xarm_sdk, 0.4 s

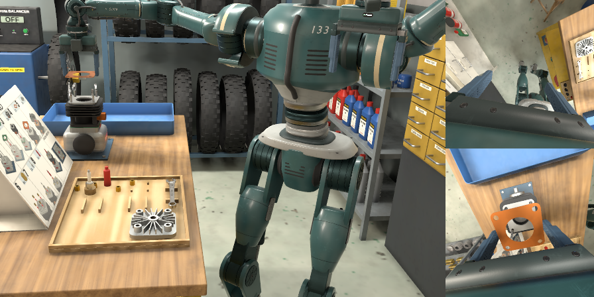R 184 -725 278, -2 0 -100, -60 80 1, 91. L 345 233 440, 0 0 -100, 0 -100 0, 110. Base. Camera 1278 451 617, -81 -46 -36, -51 86 3
right.set_servo_cartesian([183.9, -724.7, 278.3, 179.4, -0.8, -143.4])
right.set_gripper_position(707)
left.set_servo_cartesian([345.4, 232.9, 439.6, -180.0, 0.0, 0.0])
left.set_gripper_position(850)
base.move(0.0, 0.0, 0.0)

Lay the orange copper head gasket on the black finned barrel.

right.set_servo_cartesian([184.5, -719.9, 245.2, 179.5, -0.7, -143.4])
right.set_gripper_position(686)
left.set_servo_cartesian([345.4, 233.0, 439.6, -180.0, 0.0, 0.0])
